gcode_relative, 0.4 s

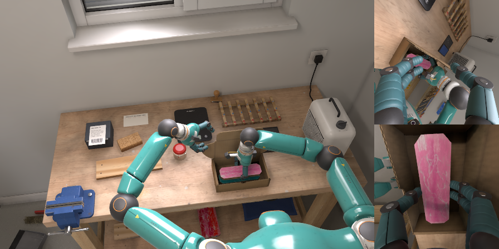R 471 34 937, 0 6 -100, 100 0 0, 51, tips 0 -36 145, 12 32 147, -12 32 146. L 531 173 1115, 28 -64 -71, 51 -53 68, 55, tips 0 37 145, 12 -35 147, -12 -36 147. Base. Camera -277 306 2194, 64 -4 -77, -12 -99 -4

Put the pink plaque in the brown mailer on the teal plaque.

T1 G91 G1 X-0.1 Y-0.5 Z-21.4 A0.0 B0.1 C-0.4 S35.6
T2 G91 G1 X0.0 Y0.0 Z0.0 A0.0 B0.0 C0.0 S54.5
